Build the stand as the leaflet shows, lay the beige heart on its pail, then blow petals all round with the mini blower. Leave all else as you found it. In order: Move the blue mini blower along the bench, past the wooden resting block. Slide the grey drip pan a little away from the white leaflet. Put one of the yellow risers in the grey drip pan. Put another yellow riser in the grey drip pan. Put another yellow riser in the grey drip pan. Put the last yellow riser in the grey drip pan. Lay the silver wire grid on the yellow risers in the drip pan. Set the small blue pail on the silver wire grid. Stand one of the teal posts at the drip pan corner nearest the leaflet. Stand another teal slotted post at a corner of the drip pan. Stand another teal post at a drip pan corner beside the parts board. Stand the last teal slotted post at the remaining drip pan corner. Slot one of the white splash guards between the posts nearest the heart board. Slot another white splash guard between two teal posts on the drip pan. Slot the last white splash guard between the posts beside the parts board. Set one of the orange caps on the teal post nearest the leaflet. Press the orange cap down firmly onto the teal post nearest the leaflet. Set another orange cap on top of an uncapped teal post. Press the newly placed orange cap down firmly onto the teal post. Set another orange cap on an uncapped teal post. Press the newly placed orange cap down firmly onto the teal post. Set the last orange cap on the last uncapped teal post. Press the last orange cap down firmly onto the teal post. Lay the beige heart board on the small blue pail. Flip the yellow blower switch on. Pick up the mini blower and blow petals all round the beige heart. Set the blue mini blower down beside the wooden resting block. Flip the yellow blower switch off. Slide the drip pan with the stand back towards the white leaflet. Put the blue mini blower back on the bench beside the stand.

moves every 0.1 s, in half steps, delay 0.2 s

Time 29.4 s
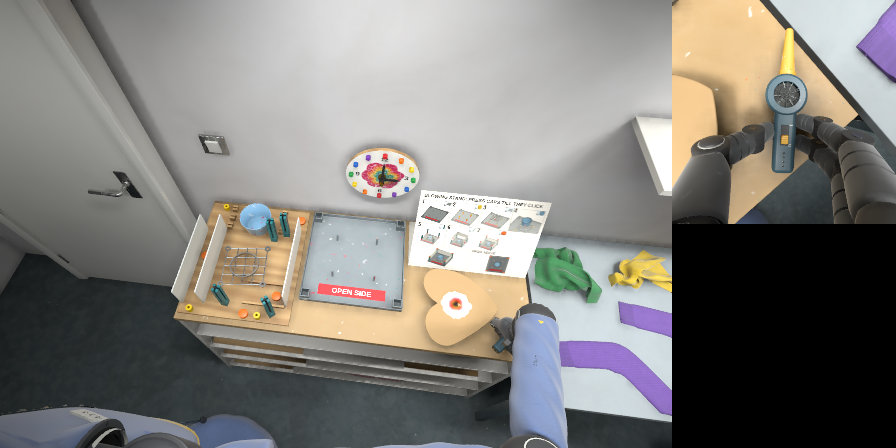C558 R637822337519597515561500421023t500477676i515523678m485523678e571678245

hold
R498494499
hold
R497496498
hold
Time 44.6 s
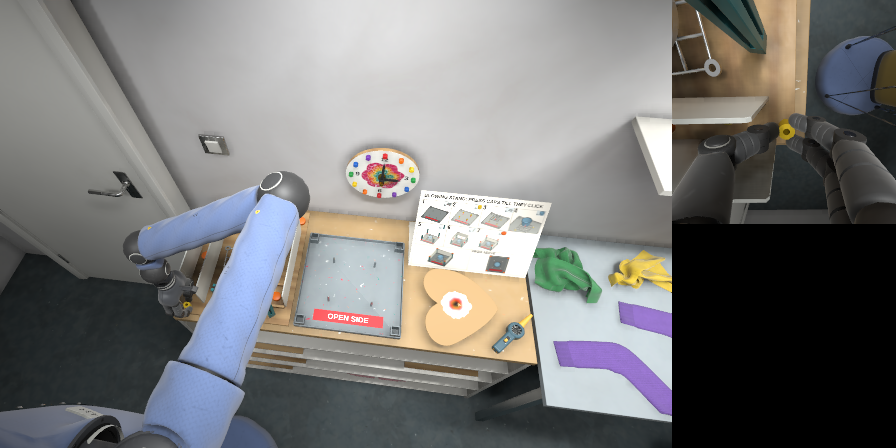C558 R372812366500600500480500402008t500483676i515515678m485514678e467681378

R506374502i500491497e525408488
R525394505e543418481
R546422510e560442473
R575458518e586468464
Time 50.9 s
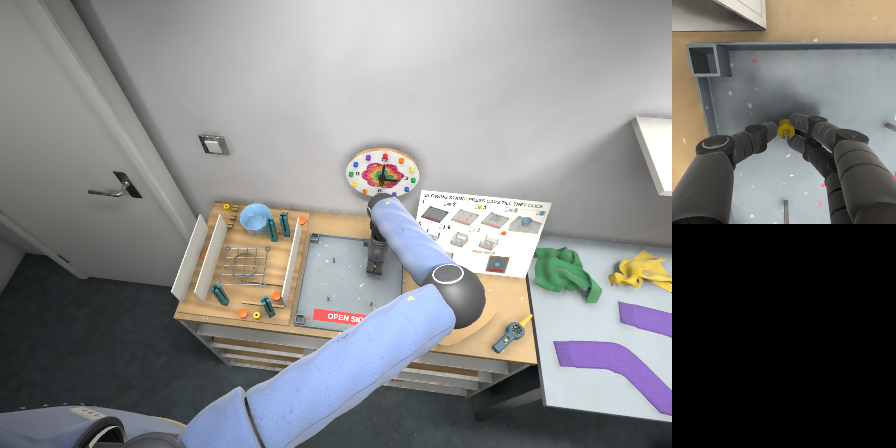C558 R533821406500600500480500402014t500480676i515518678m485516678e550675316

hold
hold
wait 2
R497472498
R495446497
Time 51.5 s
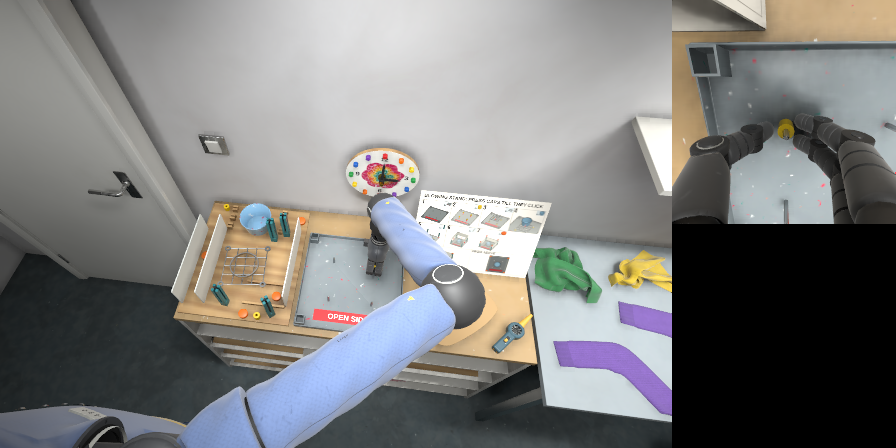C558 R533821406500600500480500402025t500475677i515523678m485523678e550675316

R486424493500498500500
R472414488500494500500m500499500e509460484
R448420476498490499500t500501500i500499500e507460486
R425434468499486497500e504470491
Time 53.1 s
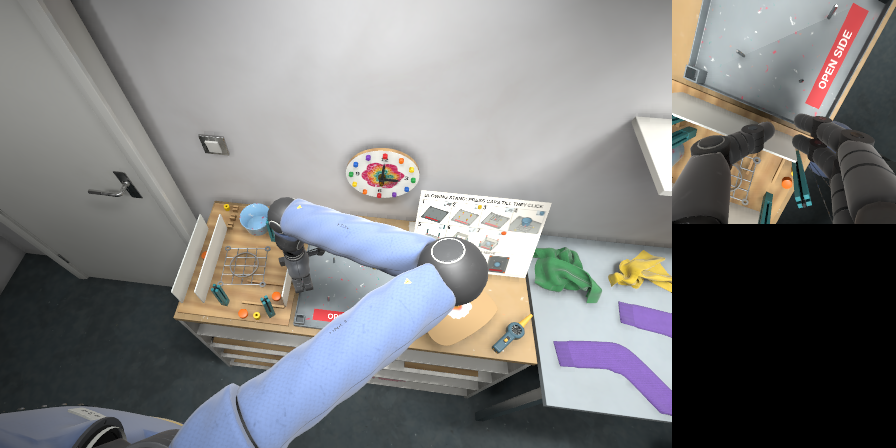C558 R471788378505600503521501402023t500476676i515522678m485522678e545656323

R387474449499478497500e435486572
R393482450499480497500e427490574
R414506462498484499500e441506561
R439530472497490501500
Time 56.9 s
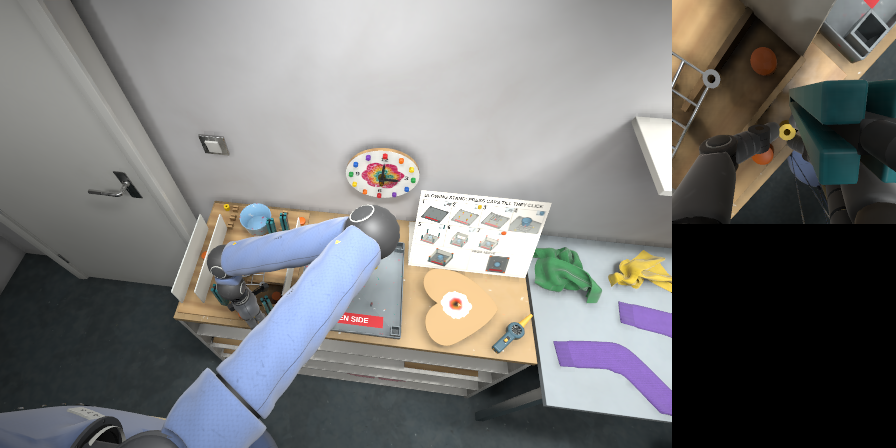C558 R430821359508600504548500412009t500484676i515516678m485515678e515680354

R497472498m500493497e508476498
R497440498t500509496i500493497e512454496
R498404499t500510496i500492497
R498380499m500492497e519418484
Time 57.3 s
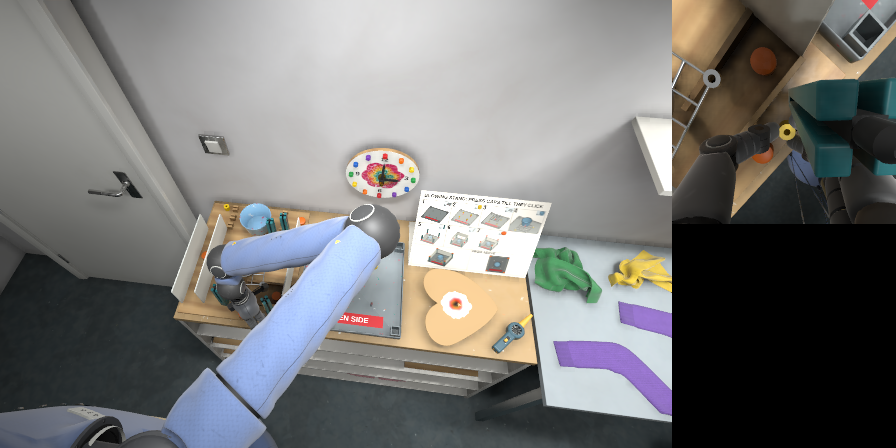C558 R430819359508600504548500412008t500484676i515516678m485515678e516678354

R498368499t500511496i500491497e515402481
R499368497e517402475
R510382500e528418463
R525404503e540436452
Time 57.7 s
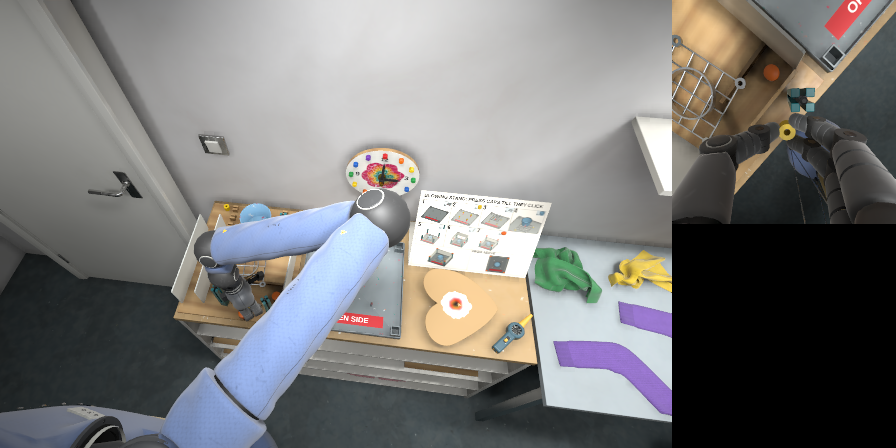C558 R430795359507600505548501412008t500484676i515515678m485515678e518660352

R550440505e557464439
R573476507e572490428
R596514508e583518416
R612536510e587536407
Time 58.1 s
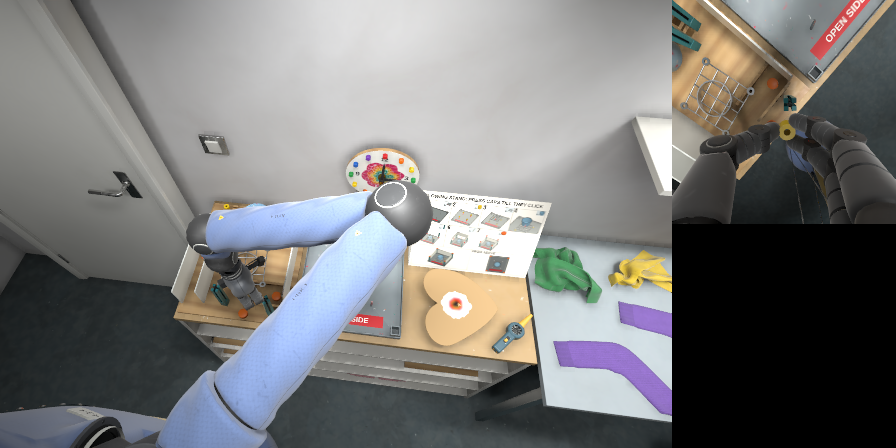C558 R434775359507600505548501412008t500484676i515515678m485515678e526646342

R621548508e588544398
R621548508e578542398
R618548509e568540401
R620548510e558534406
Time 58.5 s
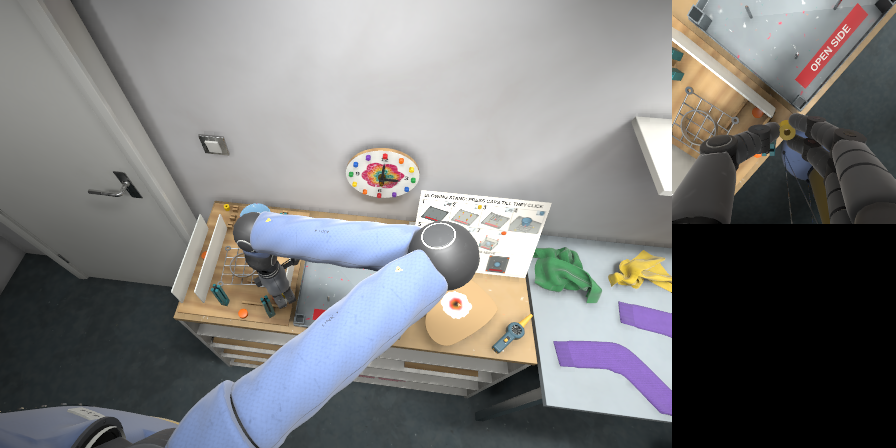C558 R460781362507600504548500412008t500484676i515515678m485515678e544652323

R620550510e550532411
R620550510
R619548512
R621548511
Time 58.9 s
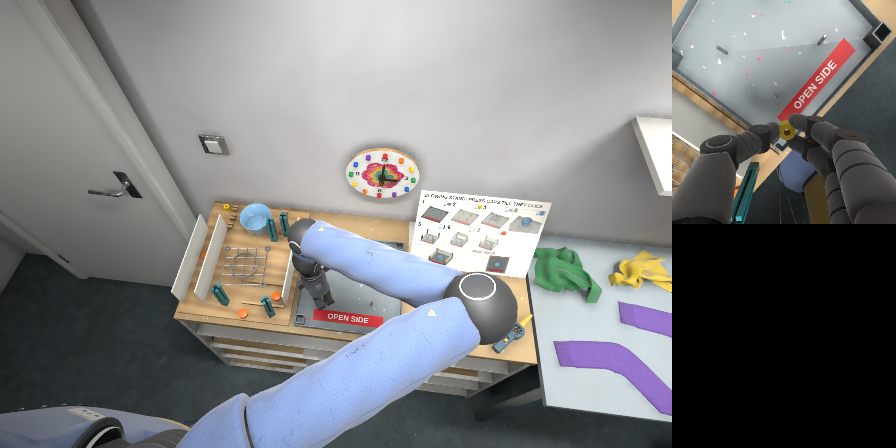C558 R484791364507600504548500412008t500484676i515515678m485515678e557659303

R618546509e522522444
R606542508
R579532509e512528465
R553520505e509532472
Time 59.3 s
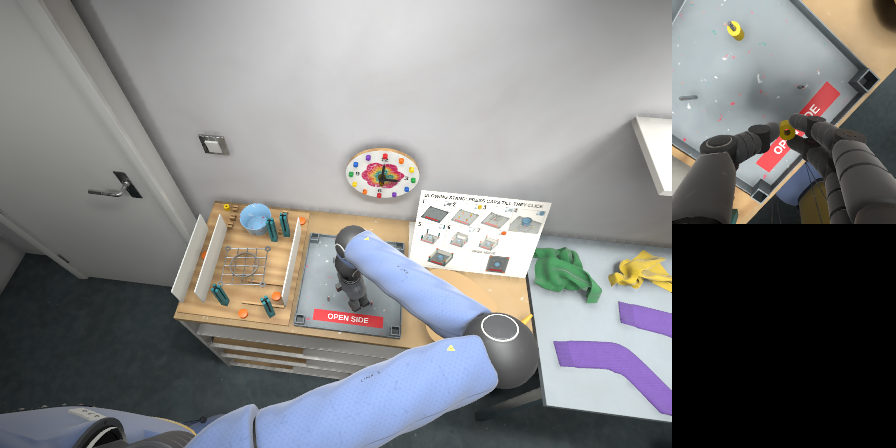C558 R515804367507600503548499412008t500484676i515515678m485515678e563665289

R523506502e505520486
R504498501
hold
hold
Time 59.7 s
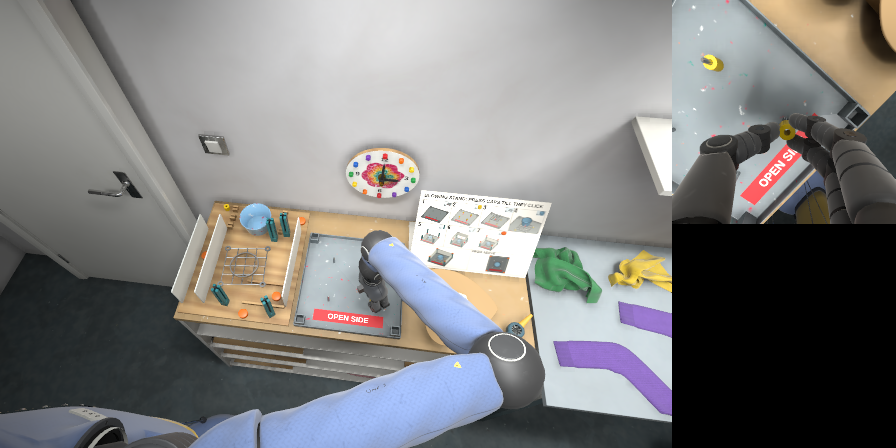C558 R528810369507600504548500412008t500484676i515515678m485515678e565670283

hold
hold
hold
hold
hold
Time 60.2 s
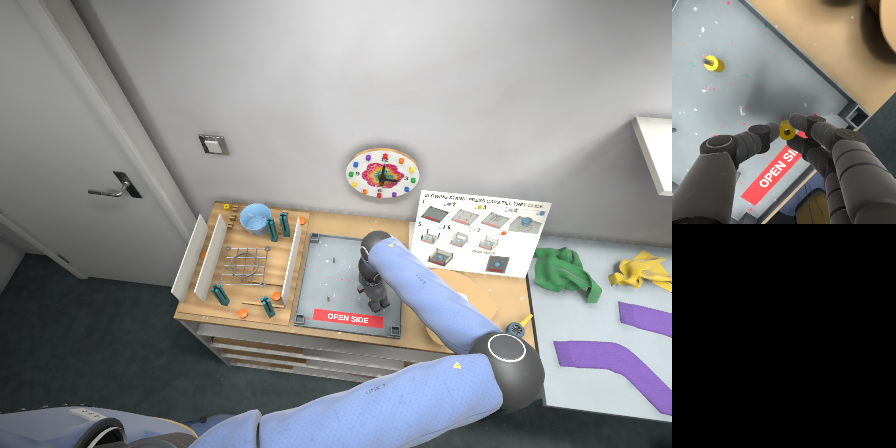C558 R528810369508600504548500412008t500484676i515515678m485515678e565670283

R496496499
hold
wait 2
R497508498
R497520498e500520500
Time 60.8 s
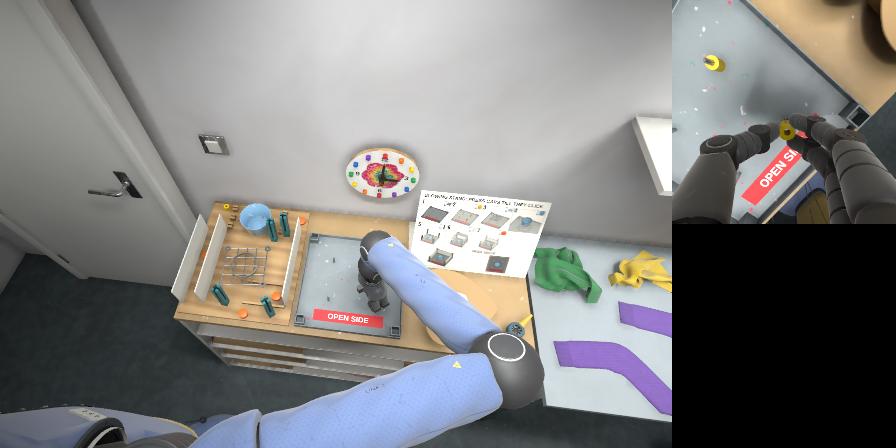C558 R528810369508600504548500412008t500484676i515515678m485515678e565670283

R497524498e500528500
R499524497e500524500
R498524499
R497524498
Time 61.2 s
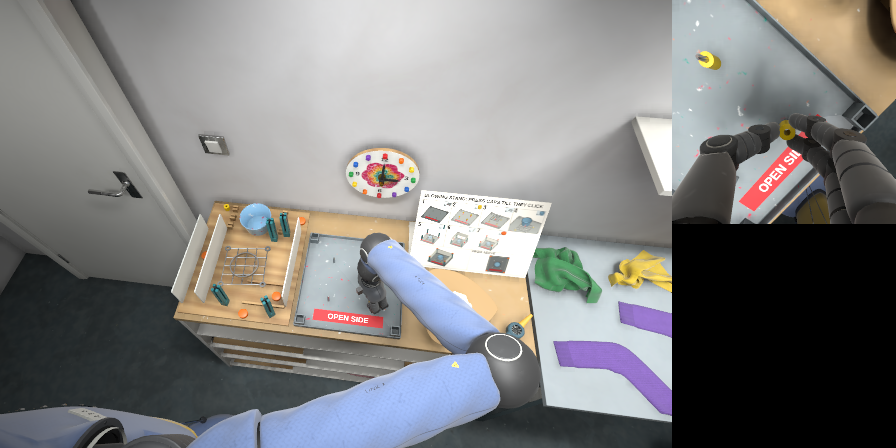C558 R527814369508600504548500412008t500484676i515515678m485515678e565673283

R497524498
R498520499
R498512496
hold
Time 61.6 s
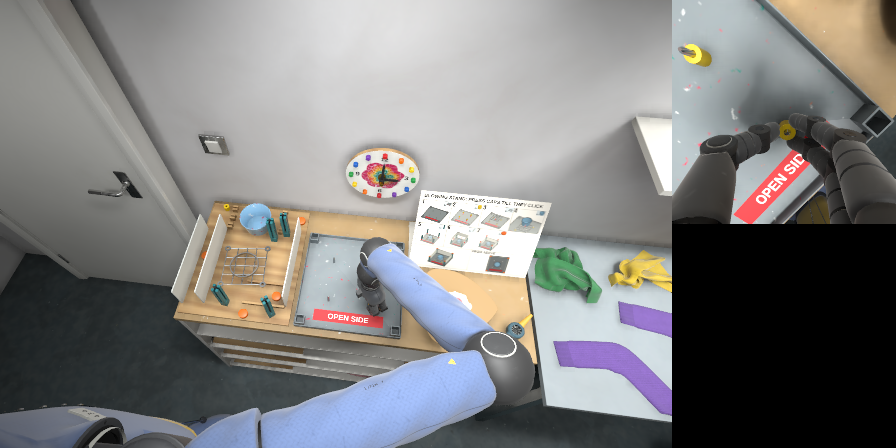C558 R527820369508600504548500412008t500485676i515515678m485515678e565676285

hold
hold
R498496499t500508497i500493497m500494498
Rt500503499i500498499m500498499
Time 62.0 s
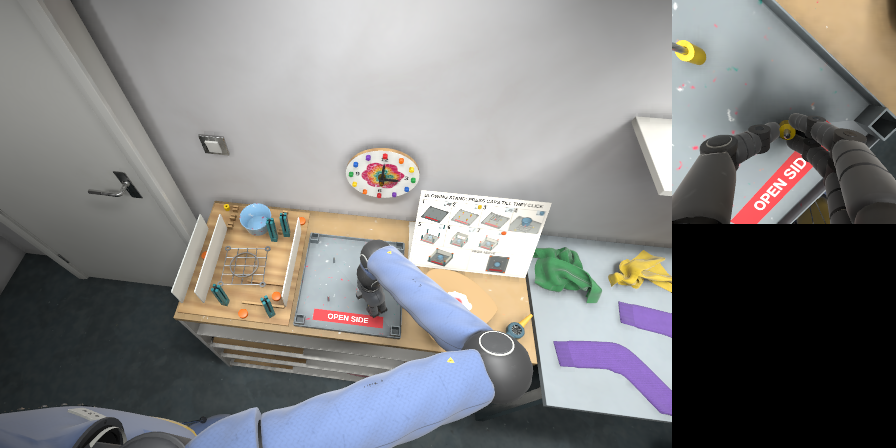C558 R527822369508600504548500412008t500484676i515515678m485515678e564677286

Rt500499500i500501500m500501500
Rt500498500i500502500m500502500
Rt500497500i500503500m500503500
Rt500496500i500504500m500504500
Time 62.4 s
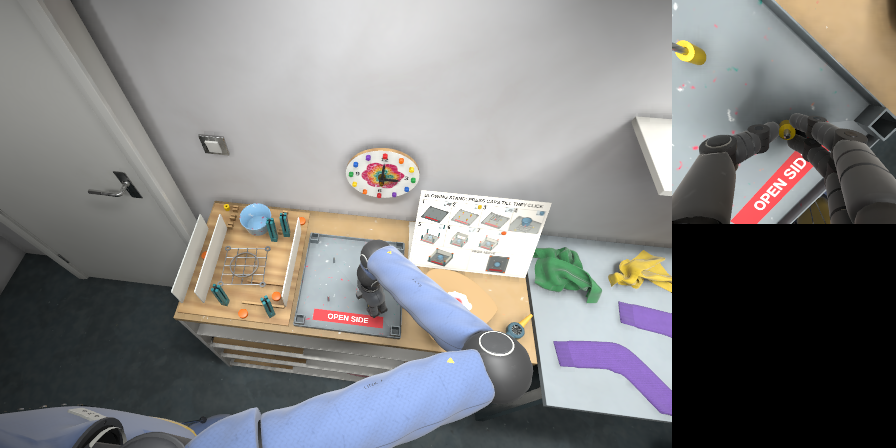C558 R527822369508600504548500412011t500483677i515517678m485516678e564677286

Rt500494500i500507500m500507500
Rt500495500i500505500
hold
Rm500501500
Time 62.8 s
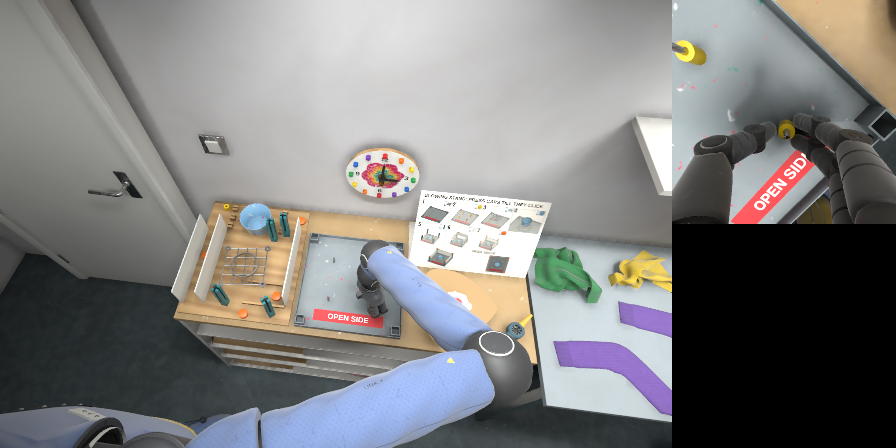C558 R527822369508600504548500412019t500479677i515521678m485520678e564677286

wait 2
R498470499
R497442498
R491414499
R480400501500502500500t500502500i500497500m500497500e505468486
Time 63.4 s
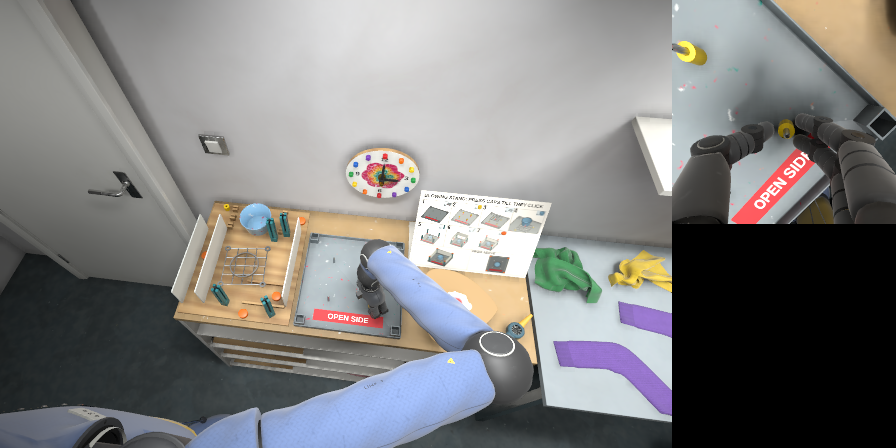C558 R527821369508600504548500412025t500476677i515524678m485524678e565676285

R456408504499506502500t500504499i500497499m500497499
R431426508497510501500t500502500i500497500m500498500
R406452513497514501500t500504499i500497499m500497499
R384470517499516502500t500499500i500499500m500499500
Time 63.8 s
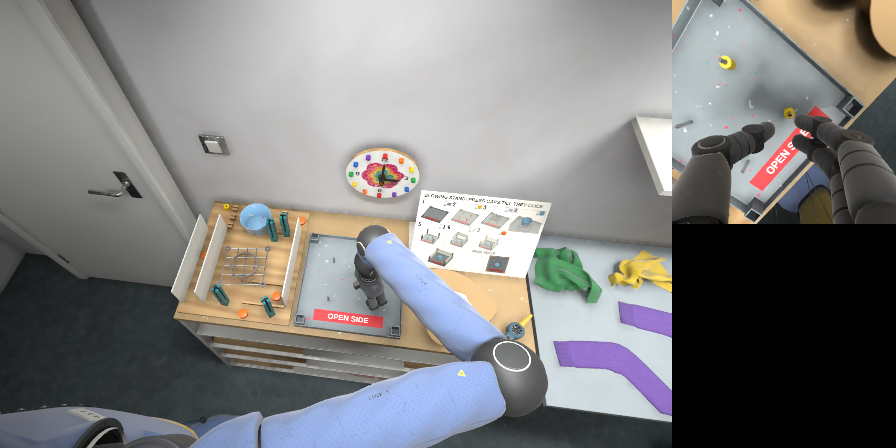C558 R523801369507600505546501411022t500477677i515522678m485522678e566670281

R372482516499518502500e465488593
R368486515499520502500e458488600
R368486515499518502500m500501500e452496601
R370488512498518503500e450500597
